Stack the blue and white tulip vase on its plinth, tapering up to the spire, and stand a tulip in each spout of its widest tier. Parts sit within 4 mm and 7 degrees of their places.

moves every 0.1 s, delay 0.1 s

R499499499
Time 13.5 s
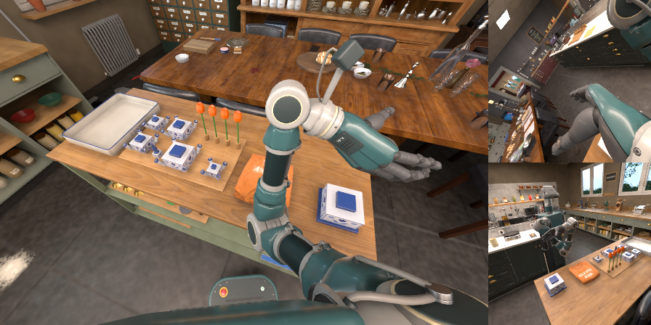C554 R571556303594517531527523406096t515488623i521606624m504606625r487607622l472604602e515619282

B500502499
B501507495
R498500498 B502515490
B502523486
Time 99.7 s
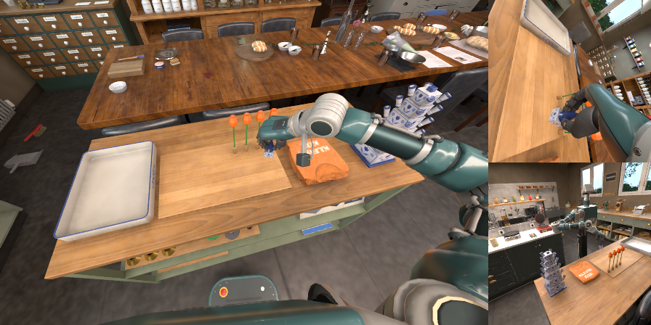C554 R525606345507595529407496538011t516533624i523558625m506560625r490543556l478542551e612564278

R550477512500512500500
R550476513500512500500
R549477513500512500500
R550477513500512499500
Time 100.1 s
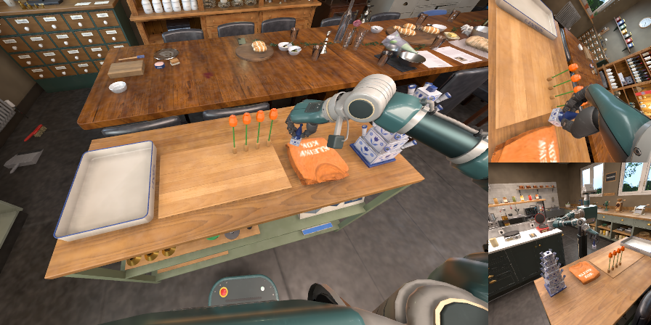C554 R546596351512595527415495553011t516533624i523558625m506560625r490543556l478542551e618559267

R550477513500512499500
R550476513501512500500
R549477512501512500500
R550477512500512499500
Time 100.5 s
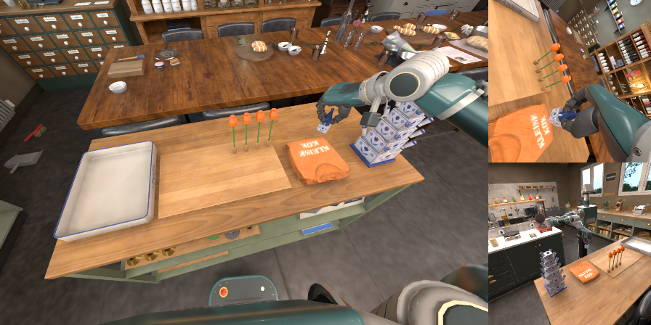C554 R565588356516595526424495565011t516533624i523558625m506560625r490543556l478542551e620556262

R549477513500512499500
R549476513500513500500
R549477512500513500500t501517494e501494500
R550477512500512500500e500495502
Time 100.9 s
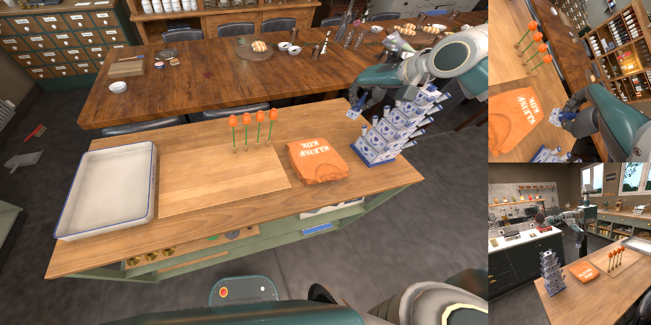C554 R586579362520595522437496578011t516533624i523558625m506560625r490543556l478542551e621554260

R550477512500512499500e499496506
R549477513500512499500e497498512
R549476513501512499500e495497515
R549476513501512500500e493496517
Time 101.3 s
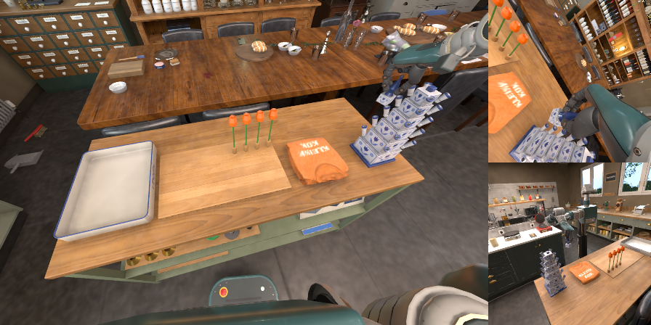C554 R608570368524595518451496587011t515533624i523558625m506560625r490543556l478542551e620552262

R550477512500512500500e492493520
R549477513500512499500e489490523
R549478513500512499500
R548480512501512499500
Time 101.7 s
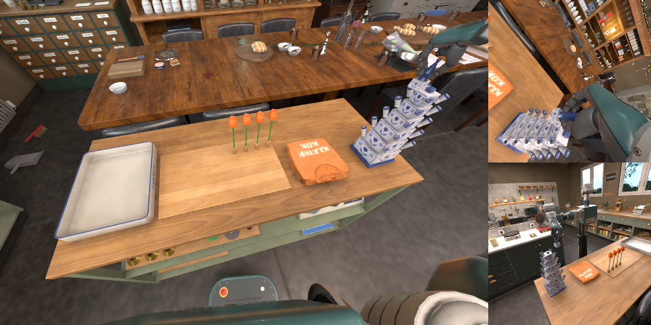C554 R632560374527596513469496595011t515533624i523558625m506560625r490543556l478542551e615549273

R543486511501511499500
R528499507500507499500
R511510502500503498500
R502511499
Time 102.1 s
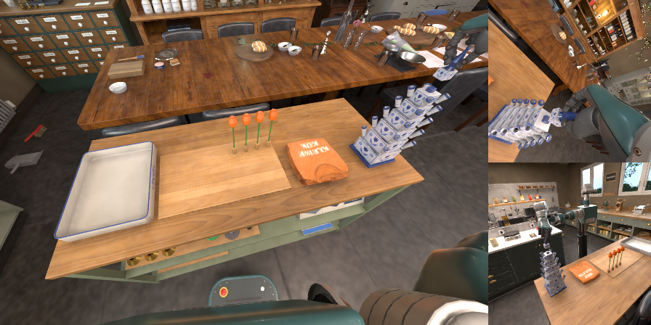C554 R645559378528596510479496598011t515533624i523558625m506560625r490543556l478542551e611546279

R499504498501501499500
hold
hold
hold
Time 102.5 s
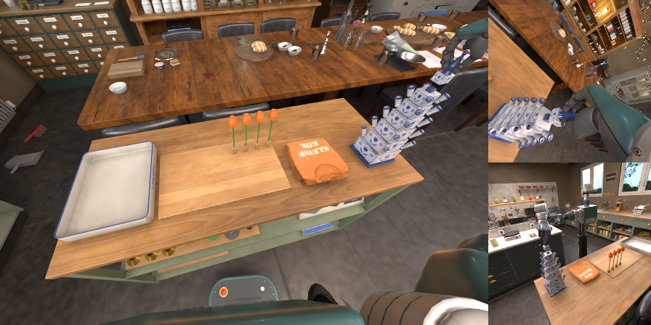C554 R645560378529595510480496598011t515533624i523558625m506560625r490543556l478542551e612547279

hold
hold
R497498498
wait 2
Rt500517495i499491497m500492497
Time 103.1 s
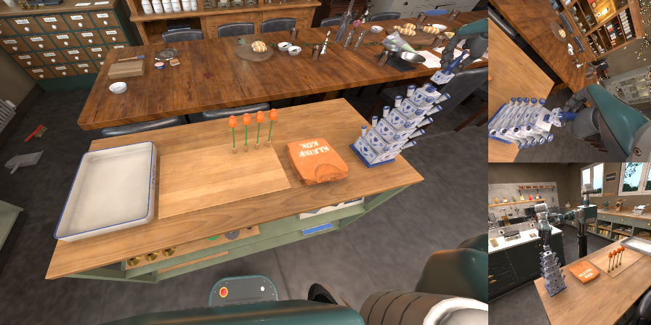C554 R644560378529595510480496598011t515533624i523558625m506560625r490543556l478542551e612547279

hold
R498502498500499500500
R499506498500498501500
R499510497
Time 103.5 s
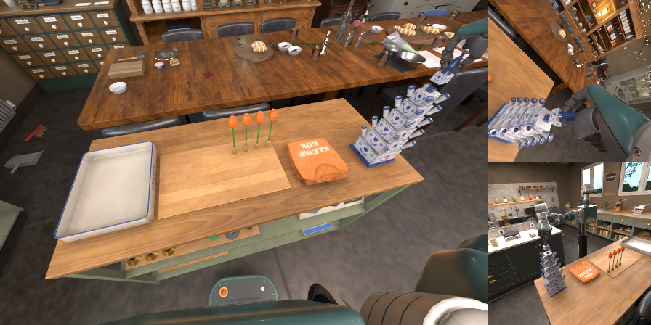C554 R644561378528595510479496598011t515533624i524557625m507561626r490543556l478542551e612548279

R499511497500499502500
R498511498
R499510498
R498509498t501509497i499496498m500495498
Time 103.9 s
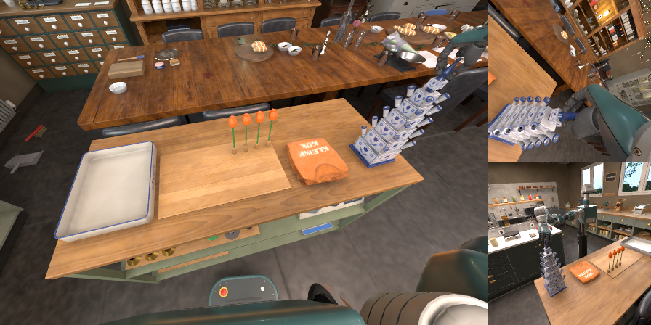C554 R644566377526596510478495597011t515533624i524557625m507561626r490543556l478542551e613549278

R499506498t501500500i500499500m500499500
Rt500499500i500501500m500501500
Rt500499500i500502500m500502500
R498500498t500498500i500502500m500502500
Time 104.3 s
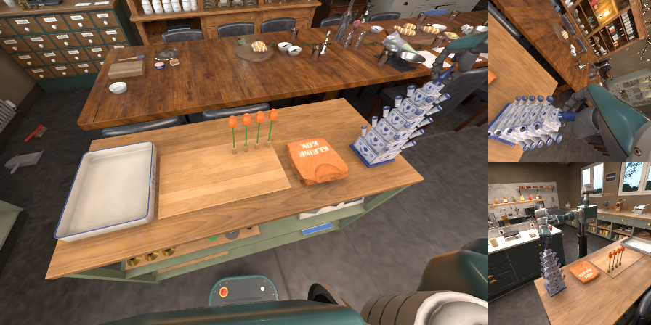C554 R645568377526596511478495597014t515531625i525558625m507562626r490543556l478542551e613550277

Rt500498500i500503500m500503500
Rt500493500i500510500m500507500r500499504l501498502
Rt500491500i499513500m500509500l501497503
Rm500507499r500498507l500498505
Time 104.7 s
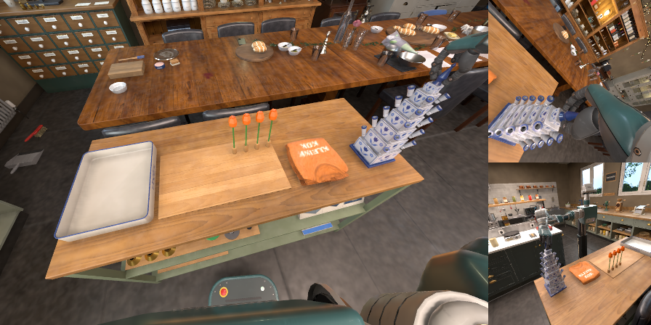C554 R644569377526596510478495597026t515526625i525566625m507568626r490542558l479540552e613551277

hold
Rr499500503l500500503
Rr500500502
R498494499r500500502l501500502
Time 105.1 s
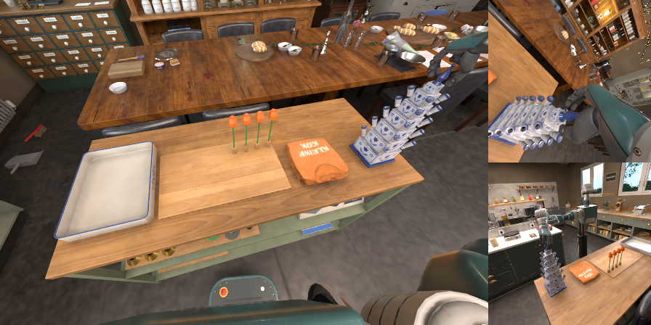C554 R644569377526596510478495597037t515521625i524573625m507573625r490541564l478539557e613551277

R498485499
R498475498l500500502
R499466498r500499501
R490466498500498499500t500495500i500505500m499505500
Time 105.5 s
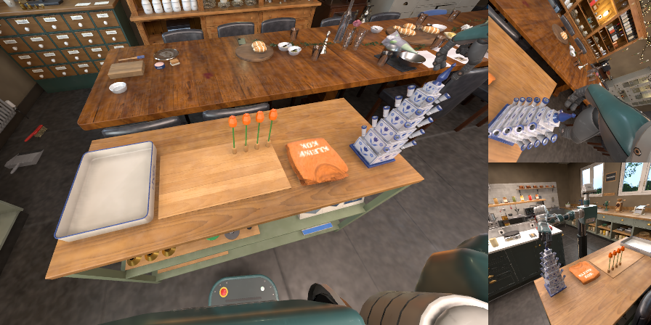C554 R644560378526596510478495597038t515520625i524573625m507573625r490541566l479539559e611547280

R475474498500495499500
R460488498500493499500m500504500
R451502498500491499500e507507489
R445512498500490499500
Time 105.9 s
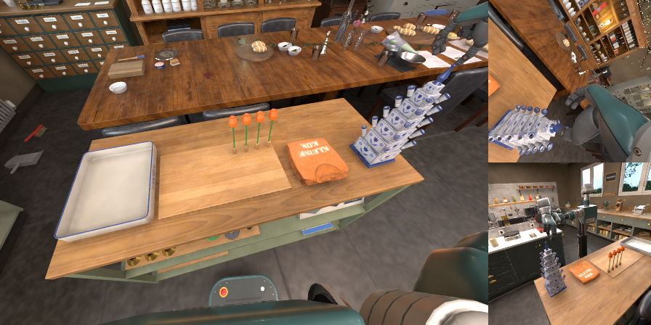C554 R633553378527596512471496596047t515516625i524578625m506578625r490540566l478539560e611546280

R443515498500490500500
R442515499500490500500
R442515500501490500500
R442515499500490499500
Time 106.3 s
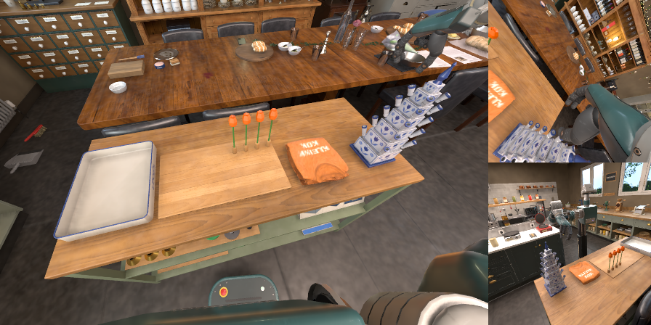C554 R607560378526595517456496590047t515516625i524578625m507578625r490540566l478539560e614550275

R443515498500489499500
R443515499500489500500
R443515499500490500500e496504508
R442514499500490500500
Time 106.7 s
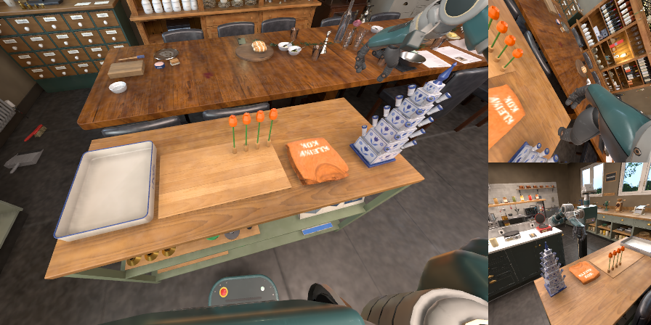C554 R587566378524595520444496583047t515516625i524578625m507578625r490540566l478539560e613553277

R443514499500490499500
R443515499500489499500
R443516499500490499500
R443515499500490500500
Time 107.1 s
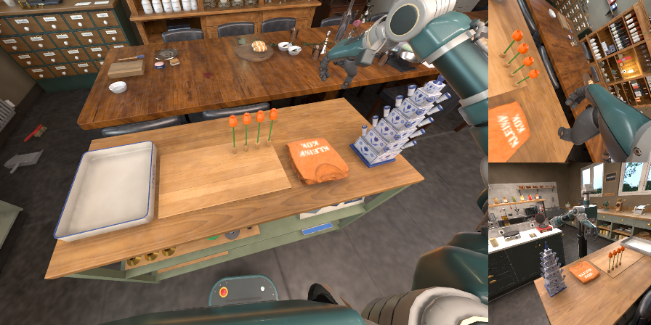C554 R561573377522595524431497573047t515516625i524578625m507578625r490540566l478539560e609555284

R443515499500490500500e486505518
R444515499500490499500
R443515498501490499500
R443515499500489499500
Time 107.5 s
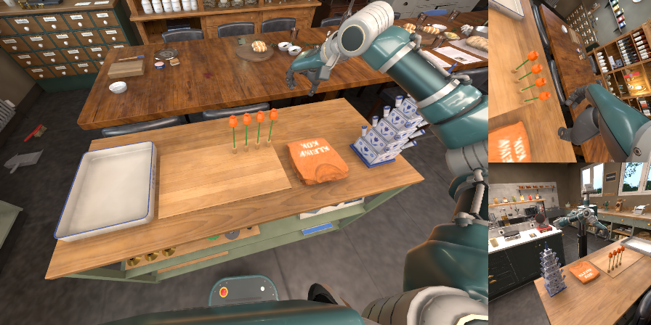C554 R537580377519594527422498562047t515516625i524578625m507578625r490540566l478539560e602558293

R443515499500489499500
R443515499500490499500
R443516499501490499500e472506522
R444515499501490500500e471504521
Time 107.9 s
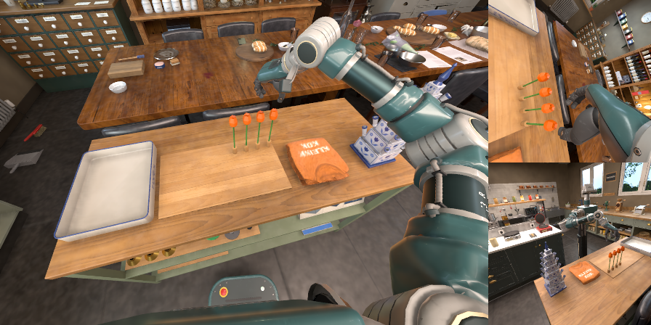C554 R517586377517594529414499551047t515516625i524578625m507578625r490540566l478539560e593560301

R444514499500490500500
R446516499500490499500
R449519499501490499500
R461521498501493500500
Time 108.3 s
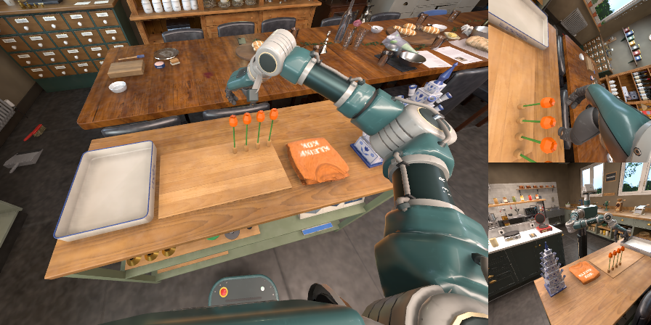C554 R495592377513594532408500538047t515516625i524578625m507578625r490540566l478539560e580562309

R480521498
R494516499500499500500
R500508499
hold
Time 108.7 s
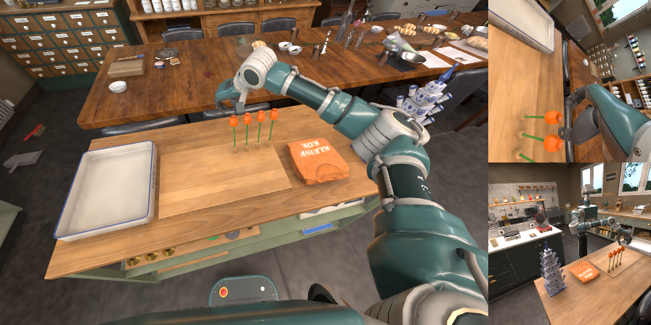C554 R487600377512594532406500534047t515516625i524578625m507578625r490540566l478539560e573566312

R498500498
hold
R499503498
R500509498
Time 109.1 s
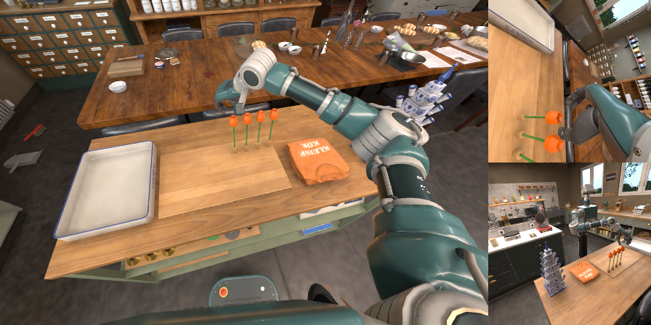C554 R487600377512594532406500534047t515516625i524578625m507578625r490540566l478539560e573567312

R500517498
R499522497
R499523497t500507500i500495500m500495500
R499520497
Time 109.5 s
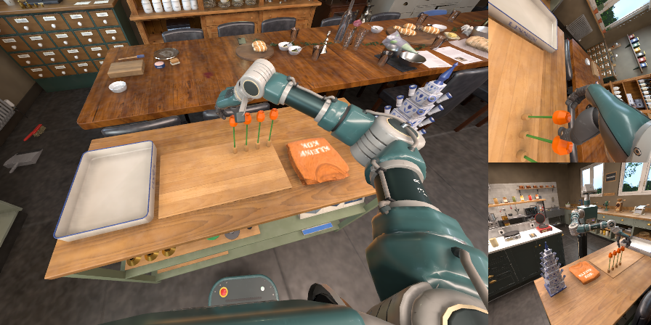C554 R487608376512594532406500534045t515517625i524577625m507577625r490540566l478539560e574571311

R500513498t500506500i500495500m500495500
Rt500505500i500495500m500495500
R499500499t500505500i500495500m500495500
Rt500505500i500495500m500495500
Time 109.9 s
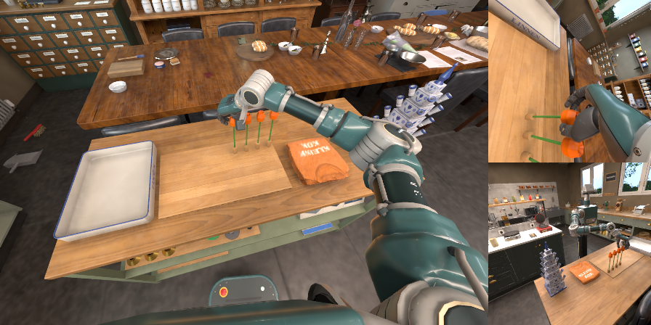C554 R487612376511594532406500534032t515524625i524571625m507571625r490540566l478539560e574573310

Rt500505500i500495500m500495500
Rt500500499i500495500m500501500
Ri500495500m500501500
Ri500497500
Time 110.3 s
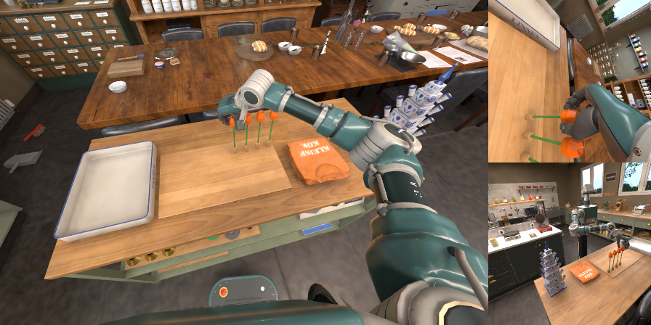C554 R487612376511594532406500534026t515526624i524564626m507570625r490540566l478539560e574573310

Rt501509499i499498499m500496499r500500499l500500499
Rt501514497i499497498m499493498r500500497l501500497
Rt501509499i499498499m500495499
R499496498t500509498i500496499m500494498r500500497l501501497
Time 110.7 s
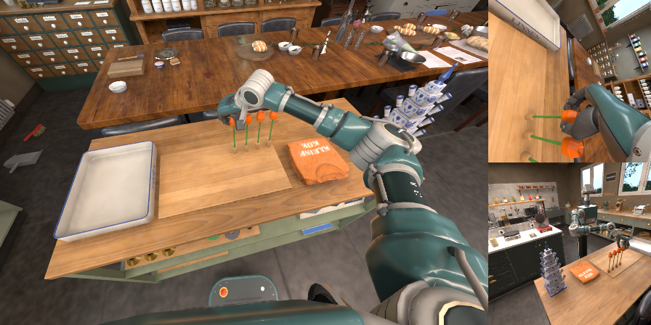C554 R487612376511594532406500534023t515529624i523563625m506569625r490540564l479539558e574573310

R499489498t500510498m500493498r500500497l501501497
R499480499t500512497i499495499r500500497e500488503
R499471499m500492498r500500497l500500498
R499470498t501512497r500500497l500500498
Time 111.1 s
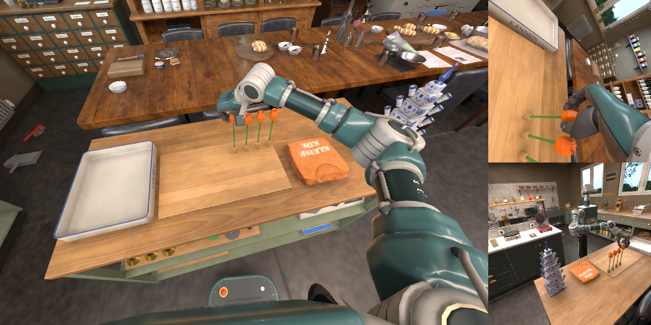C554 R487605376512594532406500534022t515529624i523563625m506569626r490540560l479540554e574569311

R499475498i499495498m500491497l500500498
R499485498t501513496r500501498l500501498
R499493499t501514496
hold
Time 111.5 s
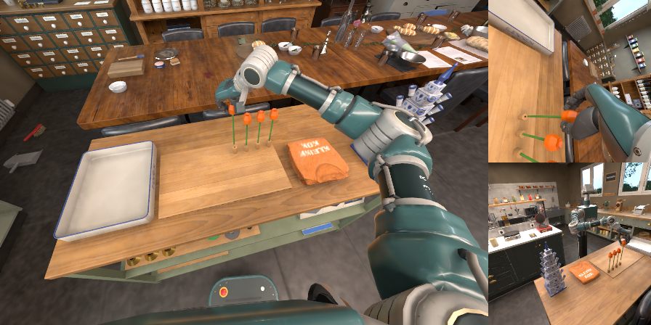C554 R487598376512594532406500534022t515529624i523563625m507568626r491540558l479540552e574566312

Rm499491497r499501499l500501499
hold
Rt501515496i500494499r499501499
Rr500502499
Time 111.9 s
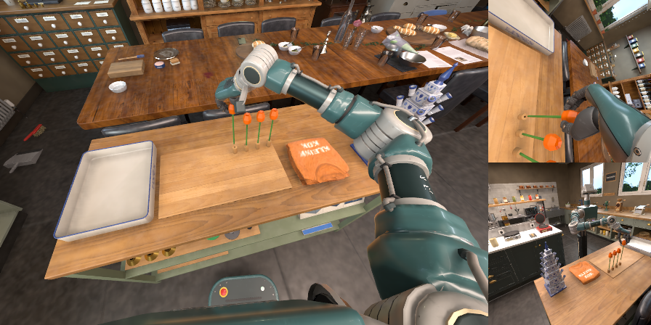C554 R487598376512594532406500534022t515529624i524563625m506568626r490541557l478542551e574565312

R499500498
Rm500490496
Rt501516495
hold
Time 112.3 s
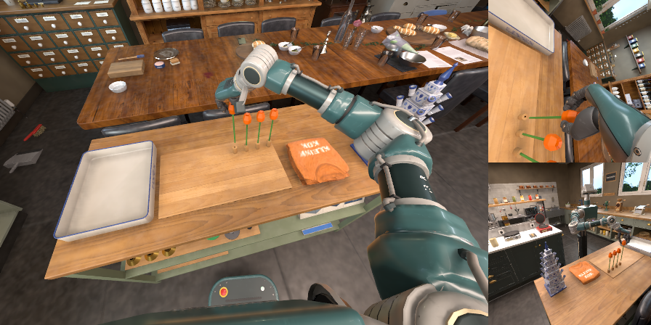C554 R487598376512594532406500534021t515529624i524561625m506568625r490543556l478542551e574566312

hold
R506500493500501499500
R514500487500502499500
R526499480500504498500
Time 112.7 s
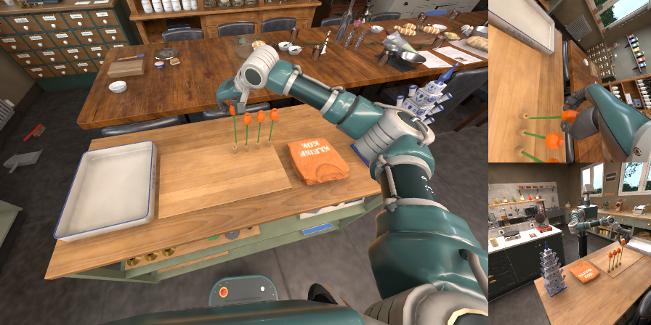C554 R489598374513594532406501534020t515529624i524561625m506569625r490543556l478542551e575566311

R535498476499505496500
R543495481498507495500
R547492491498509494500
R549490503498509494500e522487486
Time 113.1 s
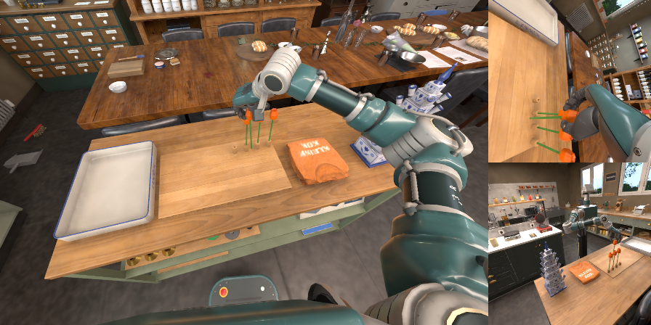C554 R508596367522593529410507544020t515530624i524561625m506569625r490543556l478542551e589564304

R550489511497508494500e518487488
R550489515497508494500e514488490
R550490516498507494500e513492490
R550490516499507494500e511492491
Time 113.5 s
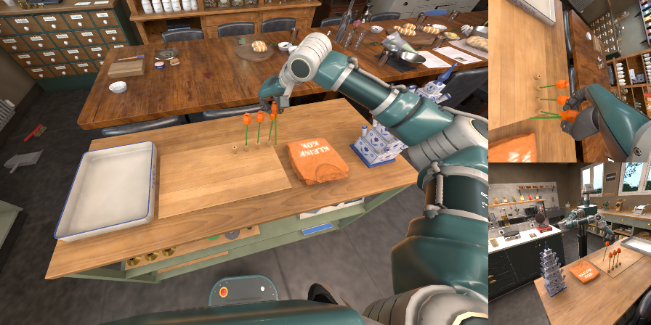C554 R529592373532592523417516553020t515530624i524561625m506569625r490543556l478542551e596559299

R551490516498507494500e510491492
R550489516499507495500
R550490516499507495500
R550490516499508495500
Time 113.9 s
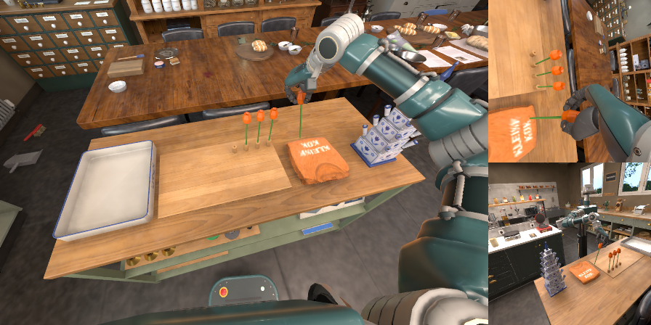C554 R551588380541590517424523560020t515530624i524561625m506569625r490543556l478542551e599555296

R550490517498508494500t500515496i498495498m500489496
R550490517498507494500
R549490516499507494500
R550491516499507495500
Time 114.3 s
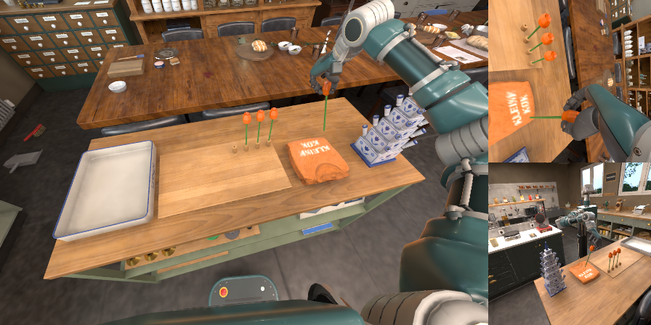C554 R572584388549586510433530567021t515529624i523561625m506568625r490543556l478542551e599553296

R550490516499507495500e493490506
R550490516499507494500
R549491516499507494500
R546496514499506495500
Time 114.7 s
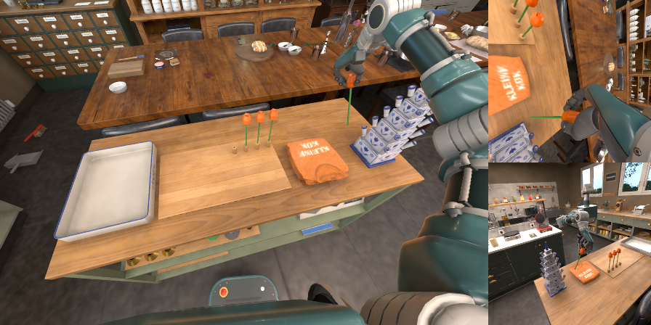C554 R591582394555583504441536572021t514529624i523561625m506568625r490543556l478542551e597551298

R541502511499505495500
R527509506
R511514501501501498500
R502511497
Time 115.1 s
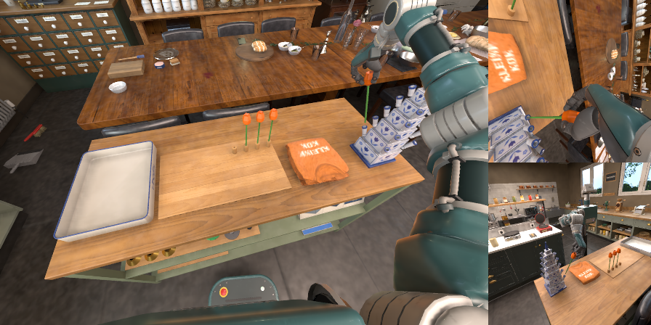C554 R606585398559581499447540575021t514529624i523561625m506568625r490543556l478542551e592550301

hold
hold
hold
hold
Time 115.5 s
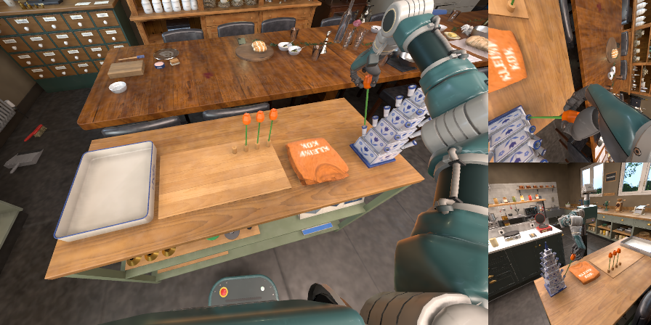C554 R607586398560580500448539576021t514529624i523561625m506568625r490543556l478542551e593550301

hold
R498503498499501499500
R498506498499501498500
R499508498
